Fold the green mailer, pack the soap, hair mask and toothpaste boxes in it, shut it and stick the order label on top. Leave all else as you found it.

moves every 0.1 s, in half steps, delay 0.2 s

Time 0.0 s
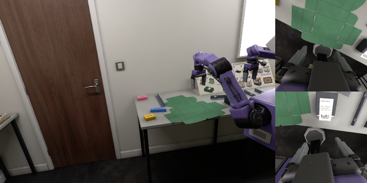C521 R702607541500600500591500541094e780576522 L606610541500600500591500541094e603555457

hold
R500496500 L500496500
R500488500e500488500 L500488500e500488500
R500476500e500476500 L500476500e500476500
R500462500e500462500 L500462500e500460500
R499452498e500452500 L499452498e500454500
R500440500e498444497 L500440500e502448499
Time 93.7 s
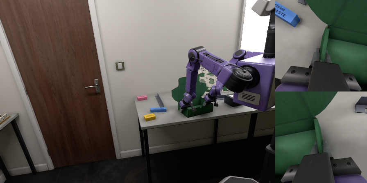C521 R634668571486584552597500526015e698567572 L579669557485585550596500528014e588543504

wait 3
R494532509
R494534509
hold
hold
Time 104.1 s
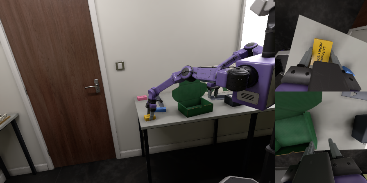C521 R646646563500600500597500526050e721555575 L509669543478597493472500596055e577572503

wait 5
L508466502
L514432503500502500500
L517398508502516499500
L519388507499530496500
L515382504498540494500
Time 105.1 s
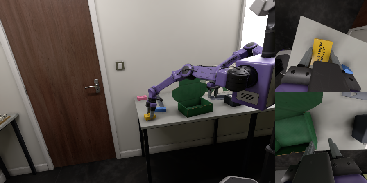C521 R645646563500600500597500526050e721555575 L510663544478597494473500596055e580562504

L518382502498544494500e523402487
L538392496498546494500e535396484
L568408490498548494500
L601436485499548496500
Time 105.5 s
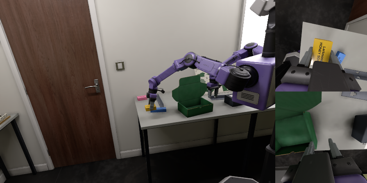C521 R646646563500600500597500526050e721555575 L512645544480598498493501600055e582549503

L622460480499548496500
L635482479499548496500
L637494478499548496500
L639500477501548497500
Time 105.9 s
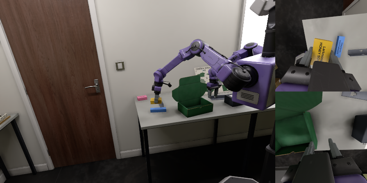C521 R646646563500600500597500526050e721555575 L530632542483598504525500597055e595527498

L639500477501548497500
L639500481500548500500
L638500489502548499500
L634500506502548499500
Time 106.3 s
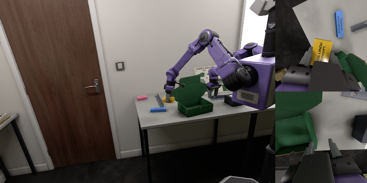C521 R646646563500600500597500526050e721555575 L551632538486599509549500587055e603518493

L629500524502548499500e537480480
L617500549503548501500e524494493
L604504568503548501500e513506505
L587518579504546502500e501520523
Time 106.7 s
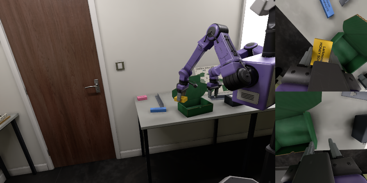C521 R646646563500600500597500526050e721555575 L577632539489598514574499567055e613512488

L572536574504546502500e489534537
L552558556505546504500e476542543
L532568536505542504500
L517556518504530502500
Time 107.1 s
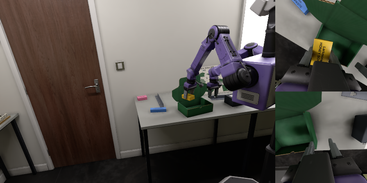C521 R646646563500600500597500526050e721555575 L591635551491598518589500546055e613515492

L507532507503516501500
hold
hold
hold
